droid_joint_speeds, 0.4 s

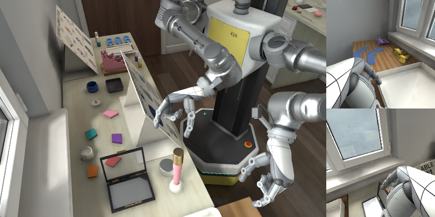R joints 117 3 -80 54 -119 95 -29, 676 235 1017, 61 30 -73, 45 -90 0, 53, tips 11 3 134, 16 99 135, 7 47 80, -11 43 71. L joints 63 97 -51 102 -116 67 -75, 644 498 981, 50 -24 -83, -43 -90 0, 35, tips 13 -15 134, 16 -86 136, 7 -47 80, -11 -44 71. Torso joints 555. Base. Camera 1007 582 1558, -47 -55 -69, -76 66 0

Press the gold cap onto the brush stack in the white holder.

[0.13, 0.13, 0.04, -0.35, 0.05, 0.00, -0.36, 0.48, 0.000, 0.000, 0.000, 0.000, 0.000, 0.000, 0.000, 0.000, 0.000, 0.000, 0.000, 0.000, 0.00, 0.00, 0.00, 0.00, 0.00, 0.00, 0.00, 0.66, 0.000, 0.000, 0.000, 0.000, 0.000, 0.000, 0.000, 0.000, 0.000, 0.000, 0.000, 0.000, 0.000, 0.000, 0.000, 0.000]
